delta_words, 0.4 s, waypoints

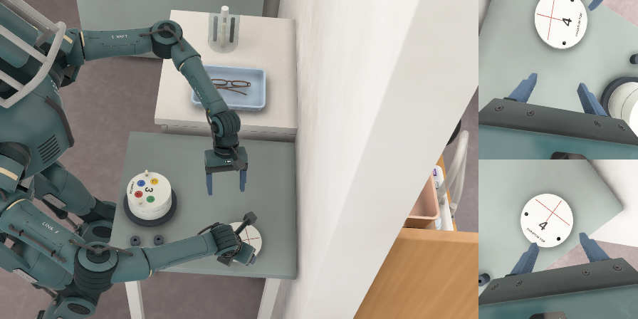R 94 1475 793, 22 91 34, 88 -3 -47, 80. L 61 1456 982, 5 94 -33, -98 -1 -18, 80. Base. Camera 2347, 5 80 60, 100 -7 0

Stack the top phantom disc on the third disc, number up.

R left 7 down 2 near 6 tipaway 2 ccw 13 tipleft 1 L right 32 down 21 near 66 tipnear 5 cw 2 tipright 2 B500500500
